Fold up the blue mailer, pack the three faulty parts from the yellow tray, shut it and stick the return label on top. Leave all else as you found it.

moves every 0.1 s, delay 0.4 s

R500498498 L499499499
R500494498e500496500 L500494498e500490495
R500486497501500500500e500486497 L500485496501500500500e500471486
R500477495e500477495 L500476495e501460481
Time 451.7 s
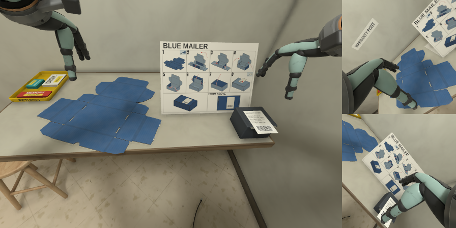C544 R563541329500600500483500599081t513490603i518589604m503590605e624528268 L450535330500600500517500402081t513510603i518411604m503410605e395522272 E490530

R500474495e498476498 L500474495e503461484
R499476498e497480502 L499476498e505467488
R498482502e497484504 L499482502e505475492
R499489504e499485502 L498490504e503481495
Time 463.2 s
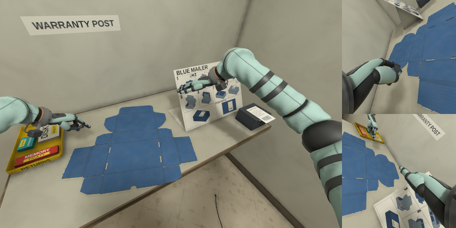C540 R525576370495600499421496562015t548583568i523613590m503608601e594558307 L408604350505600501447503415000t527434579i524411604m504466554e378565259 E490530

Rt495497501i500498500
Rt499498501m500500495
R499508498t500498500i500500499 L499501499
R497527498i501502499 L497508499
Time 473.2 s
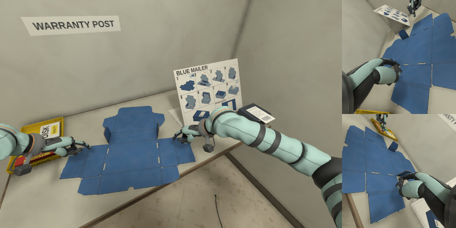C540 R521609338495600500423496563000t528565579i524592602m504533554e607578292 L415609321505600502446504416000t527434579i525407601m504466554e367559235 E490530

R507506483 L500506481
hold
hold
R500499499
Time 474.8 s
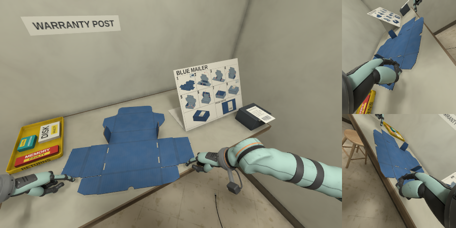C539 R528619318495600499422496563000t528565579i524592602m504533554e618579278 L411619300505600501446503416000t527434579i525408602m504466554e365549220 E490530

R493500498 L509499500
R494499498 L507498500
R497497498 L504497500
R499493499i501501499 L502493499
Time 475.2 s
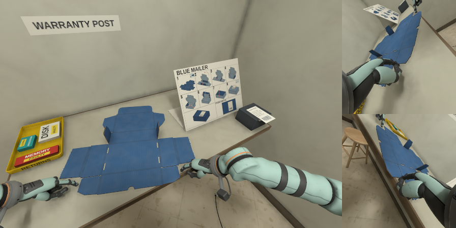C540 R525625318495600499423497563000t528565579i524592602m504533554e615586278 L412625300505600501446503416000t527434579i525408602m504466554e365555220 E490530

R500488499 L501488499
R498484499 L503484499
R496483498 L506482500
R493483498 L508483500
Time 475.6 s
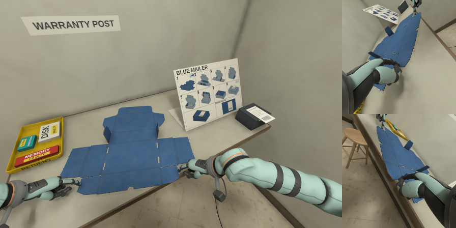C540 R523624317495600499423496563000t528565579i524592602m504533554e613587280 L414624300505600501446503416000t527434579i525408602m504466554e365555221 E490530

R491483498 L510484501
R491486498 L510486501
R494491498 L507490500
R505498499 L496498498
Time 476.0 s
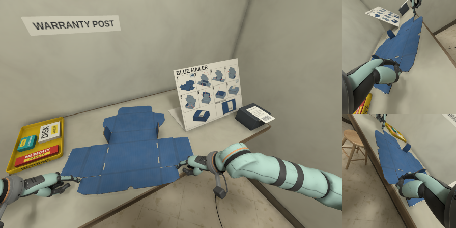C540 R520617317495600499423496563000t528565579i525592602m504533554e612584283 L417617300505600501446503416000t527434579i525408602m504466554e365551221 E490530

R516504501 L485505497
R521508502 L481507496
R520508502e512499484 L481508496
R512505501e506501490 L488505497
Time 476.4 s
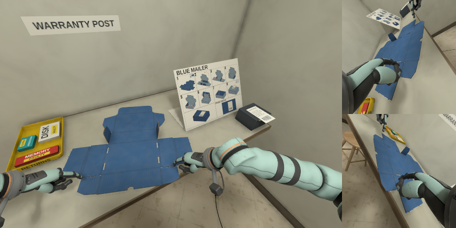C540 R520615317495600499423497563000t528565579i525593602m504533554e611582286 L417615300505600501446503416000t527434579i525408602m504466554e365550221 E490530

hold
hold
hold
hold
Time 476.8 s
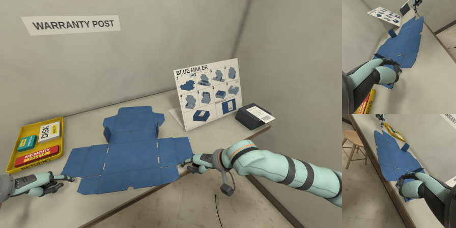C540 R526618318495600499423496563000t528565579i525593602m504533554e616581280 L410618300505600501446503416000t527434579i525408602m504466554e365548219 E490530

hold
hold
L501499500
hold
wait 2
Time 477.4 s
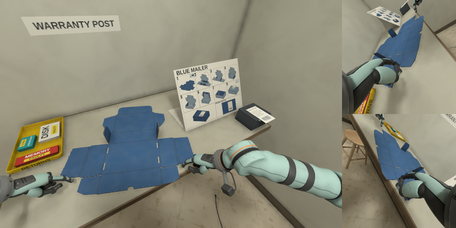C540 R526618318495600499423497563000t528565579i525593602m504533554e616581279 L410618300505600501446503416000t527434579i525408602m504466554e365548219 E490530

R491489500500497499500 L500497499
R480481500501494498500
R470485501501491498500
R463492501500489498500 L499498499
R459495501500488498500 L499497499
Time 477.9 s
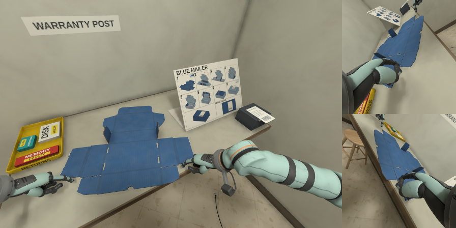C540 R526617318495600499422497563000t528565579i525593602m504533554e615581282 L410618300505600501446503416000t527434579i525408602m504466554e365548219 E490530

R458497501500487498500
R457498501501487498500 L500497499
R457498501501487498500 L500497499
R459500501500488498500e457505517 L500497499
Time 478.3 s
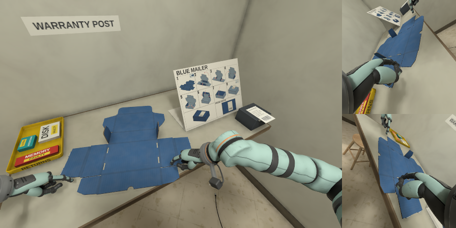C540 R512612319499600499414499551000t528565579i525593602m504533554e601582295 L410617300505600501446503416000t527434579i525408602m504466554e365547219 E490530

R462503501500489499500 L500497499
R469509501501491499500 L500497499
R477515500501493500500 L500497499
R489510500501496501500
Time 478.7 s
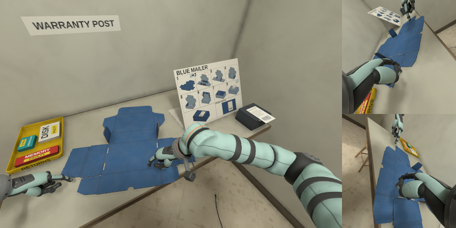C540 R493612320503600500405503532000t528565579i525593602m504533554e582584305 L410617300505600501446503416000t527434579i525408602m504466554e366547219 E490530

hold
R501499499500500500500
hold
hold
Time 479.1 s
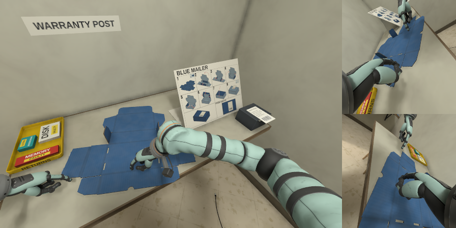C540 R480617320505600501402505520000t528565579i525593602m504533554e572587307 L409617300505600501446503416000t527434579i525408602m504466554e366546219 E490530

R501507500 L502513500
R501515499 L504526500
R501515499 L505521500
R502510500 L506509499
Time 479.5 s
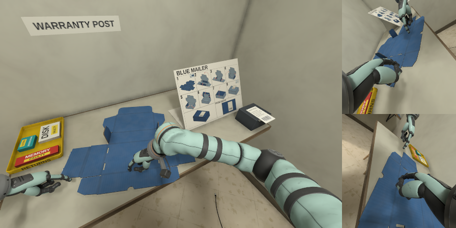C539 R479618320505600501402505519000t528565579i525593602m504533554e571587307 L409616300505600501446503416000t527434579i525408602m504466554e366546219 E490530

R502505499 L508502500
R501501499 L510499500
Ri500499501 L508498500
hold
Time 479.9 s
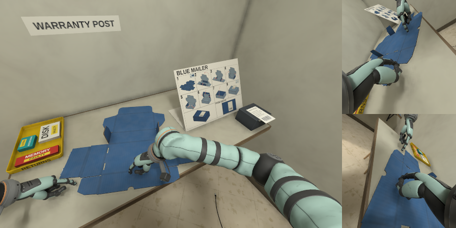C540 R480624320505600501402505519000t528565579i525593602m504533554e572590305 L411625300505600501446503416000t527434579i525408602m504466554e366554220 E490530

L502493500
L502488499
L503484499
L506482500
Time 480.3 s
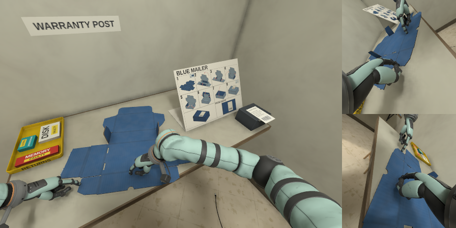C539 R479625321504600501402504519000t528565579i524593602m504533554e572591305 L413625301505600501446503416000t527434579i525408602m504466554e365556221 E490530

L509482501
L510483501
L510486501
Ri499499500 L507491501
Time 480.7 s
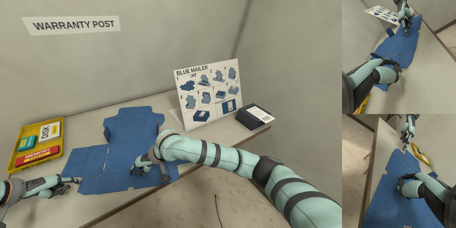C539 R479624321504600501402504519000t528565579i524593602m504533554e572591304 L414621301505600501446503416000t527434579i525408602m504466554e365552221 E490530

L496498499
R501499499 L486504497
R501491499 L481508496
R502482499 L482508496
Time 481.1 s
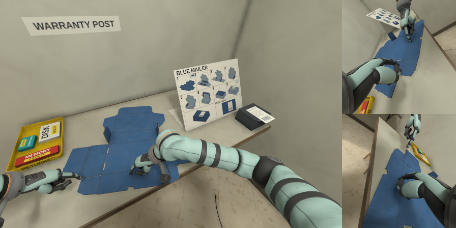C539 R479624321504600501402504519000t528565579i524593602m504533554e572591304 L418614301505600501446503416000t527434579i525408602m504466554e365551223 E490530

R508475499500502500500 L488501497
R516472499500505501500i501500500 L495495498
R527478498500508502500 L499494498
R536488497499510502500e533497491
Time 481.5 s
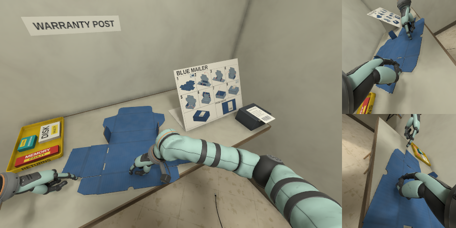C540 R480622320505600501402505519000t528565579i524592602m504533554e572588306 L412617300505600501446503416000t527434579i525408602m504466554e366548219 E490530

R541495497499511502500e538500485
R544498497499512502500e542499480
R545498497500513502500
R545499497500514502500
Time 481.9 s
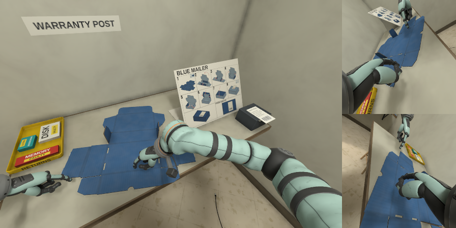C540 R490612320502600500405502530000t528565579i524592602m504533554e583584305 L409616300505600501446503416000t527434579i525408602m504466554e366546219 E490530

R545500497499513502500
R543502497499512502500
R537508498500511502500
R529512498500508501500
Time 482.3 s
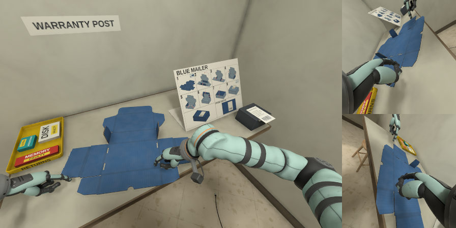C540 R507612319499600500411499546000t528565579i524592602m504533554e602582294 L409616300505600501446503416000t527434579i525408602m504466554e366546219 E490530

R516508498499504500500
R505502499500502500500 L500499500
hold
R500499500500500500500
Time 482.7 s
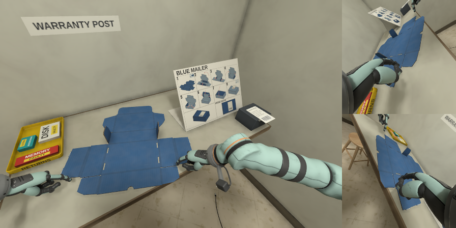C539 R524615318495600500421496561000t528565579i524592602m504533554e616579281 L409616300505600501446503416000t527434579i525408602m504466554e365546219 E490530

hold
hold
L511491503500504501500
L523485507500508502500
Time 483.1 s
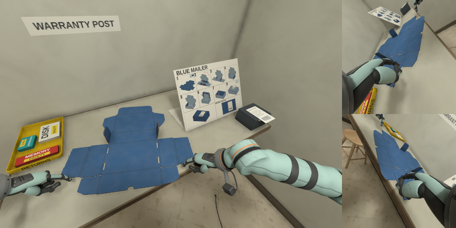C540 R527616318495600500423496563000t528565579i524592602m504533554e617579280 L409617300505600501446503416000t527434579i525408602m504466554e366547219 E490530

L531488511500510502500
L537494513500511502500
L539497514500512502500
L540498514500512502500
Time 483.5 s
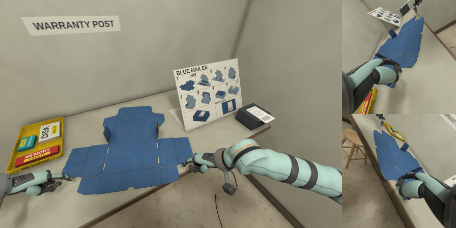C539 R527616318495600499423497563000t528565579i524592602m504533554e617579280 L412614301504600500442503418000t527434579i525408602m504466554e365549222 E490530

L541498514500512502500
L541498513500513502500
L539500513500512502500
L536503512500511502500
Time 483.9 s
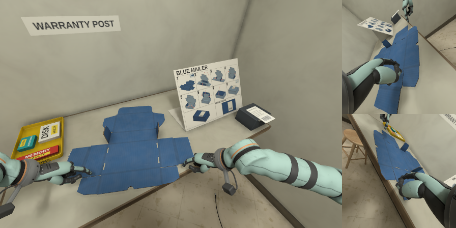C540 R527616318495600499423497563000t528565579i524592602m504533554e617579280 L431612308500600499427500431000t527434579i525408602m504466554e368562236 E490530

L530509510500509502500
L522514507500507501500
L512510503500504500500
hold
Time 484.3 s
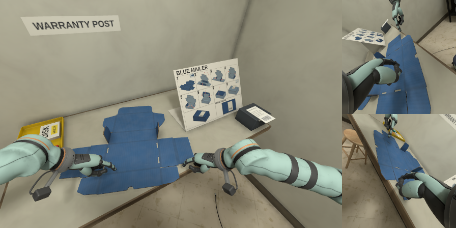C540 R527616318495600499423497563000t528565579i524592602m504533554e617579280 L447613314496600499416496446000t527434579i525408602m504466554e376570253 E490530

hold
hold
hold
R500499499
